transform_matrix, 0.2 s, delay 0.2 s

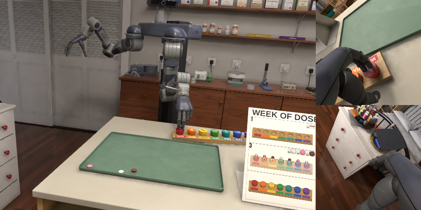R 420 -369 1100, 0 0 -100, 97 -26 0, 96, tips 15 -12 123, 21 106 124, 4 106 125, -13 107 122, -28 104 102. L 196 454 859, 1 2 -100, -51 -86 -3, 50, tips 15 -14 124, 24 -80 126, 6 -79 125, -10 -40 66, -21 -39 59. Base. Camera 1013 1368 1290, -57 -77 -27, -81 58 7
right matrix: 0.258 0.966 0.001 0.420 0.966 -0.258 0.000 -0.369 0.000 0.001 -1.000 1.100; gripper: 0.096; thumb: 0.015 -0.012 0.123; index: 0.021 0.106 0.124; middle: 0.004 0.106 0.125; ring: -0.013 0.107 0.122; little: -0.028 0.104 0.102
left matrix: 0.859 -0.512 0.014 0.196 -0.512 -0.859 0.024 0.454 0.000 -0.028 -1.000 0.859; gripper: 0.050; thumb: 0.015 -0.014 0.124; index: 0.024 -0.080 0.126; middle: 0.006 -0.079 0.125; ring: -0.010 -0.040 0.066; little: -0.021 -0.039 0.059
base: 0.000 0.000 0.000

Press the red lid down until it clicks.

right matrix: 0.259 0.966 0.001 0.420 0.966 -0.259 0.000 -0.370 0.000 0.001 -1.000 1.100
left matrix: 0.858 -0.514 0.000 0.213 -0.514 -0.858 0.005 0.482 -0.002 -0.004 -1.000 0.855; gripper: 0.051; index: 0.024 -0.079 0.125
